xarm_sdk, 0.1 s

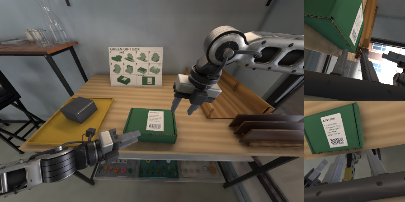R 374 -105 198, 12 17 -98, -3 -98 -18, 50. L 327 60 104, 53 -79 -31, 6 -33 94, 28. Base. Head 0 40. Camera 124 -1 449, 77 0 -64, 0 -100 0
right.set_servo_cartesian([374.3, -105.4, 198.2, -169.6, -6.2, -3.1])
right.set_gripper_position(390)
left.set_servo_cartesian([326.9, 60.5, 103.9, 108.1, -7.1, 31.6])
left.set_gripper_position(217)
base.move(0.0, 0.0, 0.0)
head.move(0.0, 40.1)

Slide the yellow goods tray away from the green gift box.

right.set_servo_cartesian([375.3, -105.0, 198.1, -170.0, -6.1, -3.0])
left.set_servo_cartesian([328.8, 70.8, 106.5, 111.4, -11.7, 24.6])
base.move(-0.1, 0.0, 0.0)
head.move(0.1, 40.1)
